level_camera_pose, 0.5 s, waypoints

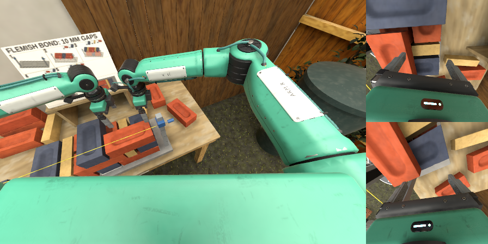R -183 470 385, 0 100 -1, -19 1 98, 110. L -340 472 354, -1 100 0, -19 0 98, 110. Base. Head -1 56. Camera 737, 0 83 56, 100 0 0
R454618346500600499481501598110 L415618339499600500481500598110 B500500500 E500500

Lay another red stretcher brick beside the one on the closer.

R485629362500600500533500594110 L448629375500600501533500594110
